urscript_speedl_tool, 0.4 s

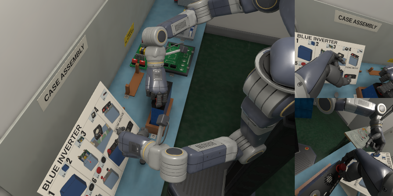R 61 746 578, 0 100 0, 9 0 -100, 18, tips 14 31 124, 24 64 125, 6 64 125, -10 43 56, -22 42 51. L -33 698 415, 2 65 76, 100 0 -3, 32, tips 15 -14 124, 15 -79 126, 6 -44 74, -10 -40 66, -22 -39 60. Base. Camera 950, 2 79 62, 100 -2 0

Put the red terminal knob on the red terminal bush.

speedl(in_tool([0.004, 0.000, 0.002, 0.01, 0.00, 1.99]), a=5) # right
rq_move(246) # right
set_thumb([0.000, 0.000, 0.000]) # right
set_index([0.000, 0.000, 0.000]) # right
set_middle([0.000, 0.000, 0.000]) # right
set_ring([0.000, 0.000, 0.000]) # right
set_little([0.000, 0.000, 0.000]) # right
speedl(in_tool([0.000, 0.000, 0.000, 0.00, 0.00, 0.00]), a=5) # left
rq_move(169) # left
set_thumb([0.000, 0.000, 0.000]) # left
set_index([0.000, 0.000, 0.000]) # left
set_middle([0.000, 0.000, 0.000]) # left
set_ring([0.000, 0.000, 0.000]) # left
set_little([0.000, 0.000, 0.000]) # left
set_base([0.000, 0.000, 0.000])
